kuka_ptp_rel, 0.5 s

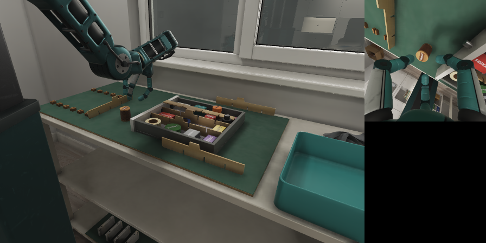R joints 25 30 73 57 -110 118, 481 -58 108, -23 33 -92, -49 -85 -19, 53, tips 0 -36 152, 30 17 152, -29 17 152. Torso joints 685. Base. Camera -342 -352 407, 89 10 -43, 12 -99 1

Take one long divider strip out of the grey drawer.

PTP_REL {A1 6.22, A2 11.72, A3 -16.88, A4 -10.87, A5 8.88, A6 -5.19}
GRIP(56.7)
SET_thumb({thumb_x 0.0, thumb_y 1.8, thumb_z 0.5})
SET_index({index_x -0.7, index_y -0.7, index_z 0.1})
SET_middle({middle_x 0.7, middle_y -0.7, middle_z 0.0})
